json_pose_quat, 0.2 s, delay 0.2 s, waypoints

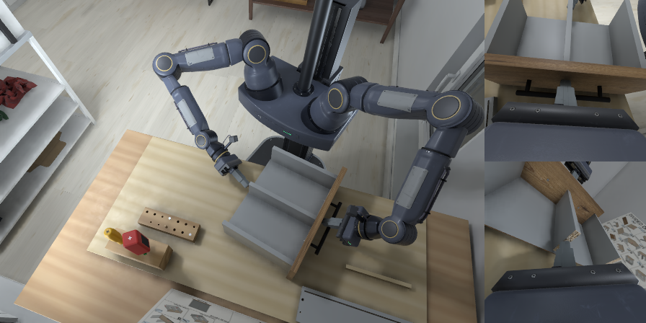R 458 65 65, 16 96 -23, 71 5 70, 0. L 429 365 112, 8 -67 -74, -99 -11 0, 0. Base. Camera 813 342 988, -39 -32 -86, -61 79 -2
{"right": {"position": [0.458, 0.065, 0.065], "rotation": [0.181, -0.352, -0.703, -0.591], "gripper": 0.000}, "left": {"position": [0.429, 0.365, 0.112], "rotation": [0.239, 0.696, -0.622, 0.268], "gripper": 0.000}, "base": [0.000, 0.000, 0.000]}

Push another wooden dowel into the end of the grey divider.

{"right": {"position": [0.455, 0.078, 0.066], "rotation": [0.190, -0.345, -0.703, -0.592]}, "left": {"position": [0.430, 0.355, 0.112], "rotation": [0.250, 0.688, -0.623, 0.275]}}
